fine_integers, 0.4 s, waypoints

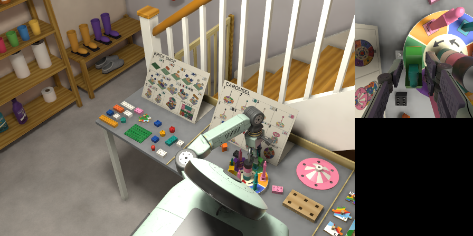R 726 139 107, -2 -14 -99, -99 10 0, 36. Base. Camera -407 -286 1448, 59 45 -67, 56 -82 -6
72571,13906,10659,20311,-22486,1448,3644,0,0,0

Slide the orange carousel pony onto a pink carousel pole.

72591,14023,14521,20214,-22574,1449,3648,5,12,0
